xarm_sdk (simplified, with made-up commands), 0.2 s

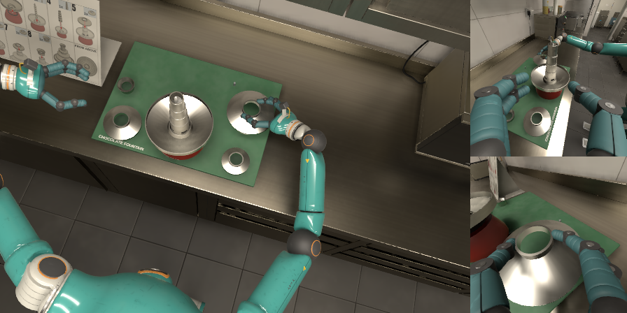R 760 -111 953, 44 80 -42, 85 -52 -10, 79, tips 0 -58 145, 12 12 148, -12 64 147. L 542 331 1173, 33 -87 -36, -94 -35 0, 61, tips 0 40 145, 12 -39 147, -12 -38 147. Base. Camera 171 -125 2090, 33 3 -94, 30 -95 8
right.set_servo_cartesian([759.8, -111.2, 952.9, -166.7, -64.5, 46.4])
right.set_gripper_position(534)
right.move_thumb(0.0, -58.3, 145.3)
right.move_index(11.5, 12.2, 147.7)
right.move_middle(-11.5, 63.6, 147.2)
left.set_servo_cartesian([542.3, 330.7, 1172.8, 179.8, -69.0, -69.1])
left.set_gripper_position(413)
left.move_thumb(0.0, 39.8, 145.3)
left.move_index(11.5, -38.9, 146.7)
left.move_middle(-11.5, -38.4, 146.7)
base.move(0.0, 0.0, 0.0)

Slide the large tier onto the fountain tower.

right.set_servo_cartesian([759.4, -106.5, 983.2, -166.7, -64.6, 46.5])
right.set_gripper_position(434)
right.move_thumb(0.0, -44.7, 146.5)
right.move_index(11.5, -1.6, 141.9)
right.move_middle(-11.5, 54.7, 148.9)
left.set_gripper_position(418)
left.move_thumb(0.0, 39.6, 145.2)
left.move_index(11.5, -39.3, 146.8)
left.move_middle(-11.5, -38.1, 146.6)
